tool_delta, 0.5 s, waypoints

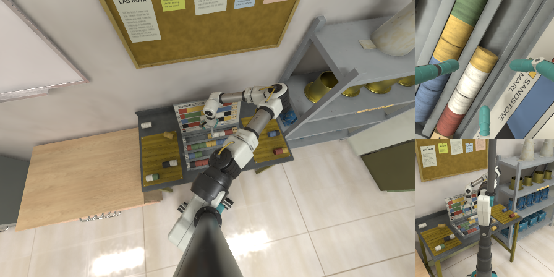R 16 1066 493, 1 100 -2, -18 2 98, 75, tips 0 -44 200, 38 22 200, -38 22 199. Base. Head -57 68. Camera 1182, 0 93 37, 100 0 0

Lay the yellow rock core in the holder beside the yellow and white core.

R704465506492492535501t500499500i500500500m500500500 B500500500
